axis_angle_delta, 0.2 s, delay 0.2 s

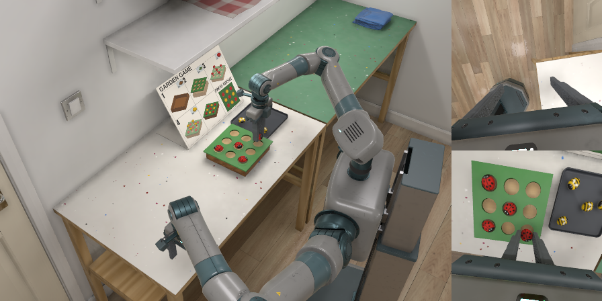R 487 -302 92, 0 0 -100, -20 -98 0, 32. L 446 411 172, 0 0 -100, 97 -24 0, 128. Base. Camera 26 1073 1390, 29 -66 -69, -92 -39 -2

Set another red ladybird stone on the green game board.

right position: 0.0 0.0 -1.3; gripper: 2.2
left position: 0.0 0.0 0.0
base: 0.0 0.0 0.0
